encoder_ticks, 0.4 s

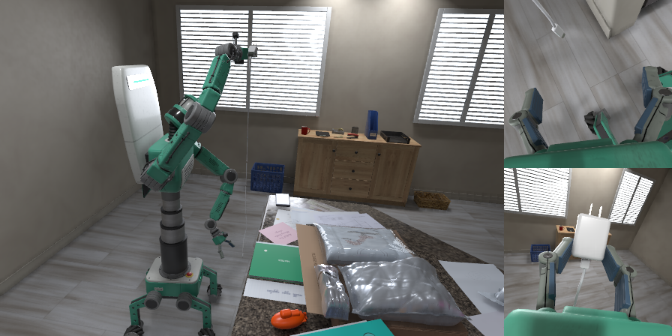R joints 141 13 110 60 -68 -46 14, 433 57 1676, 49 87 0, 87 -49 0, 40. L joints 55 9 35 88 -12 60 -51, 330 85 472, 58 -28 -77, -43 -90 0, 116. Torso joints 284. Base. Camera 462 -1526 1655, 0 94 -35, 100 1 4
3658,2193,3294,2728,1278,1523,2204,40,2671,2150,2445,3049,1915,2728,1472,116,284,0,0,2048

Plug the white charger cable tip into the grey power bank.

3658,2193,3294,2728,1278,1523,2204,30,2671,2150,2445,3049,1915,2728,1473,116,284,0,0,2048
